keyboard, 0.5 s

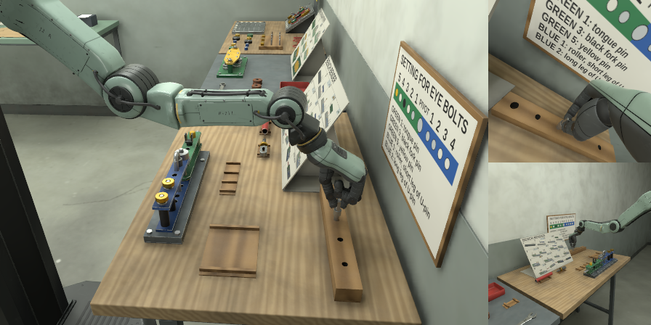R 209 538 739, 0 100 0, 98 0 -20, 0, tips 20 46 148, 22 66 150, 8 52 85, -13 49 75. Base. Camera 626, -1 50 86, 100 1 0

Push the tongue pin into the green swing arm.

> a9 r35 w6 middle 0 0 -6 ring 0 1 -4
